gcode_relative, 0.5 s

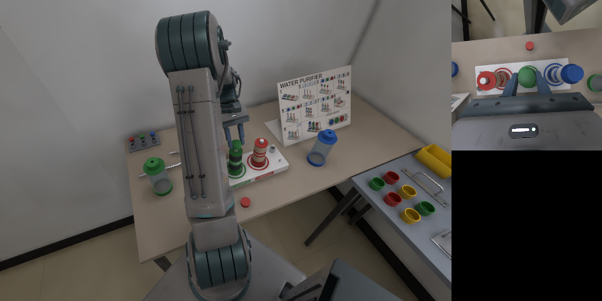R 261 -347 1051, -41 24 -88, 50 87 0, 36. Base. Head -52 49. Camera -29 88 1610, 40 -52 -75, -79 -61 0

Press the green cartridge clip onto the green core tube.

G91 G1 X-0.5 Y0.6 Z-10.6 A0.0 B0.0 C0.0 S26.4
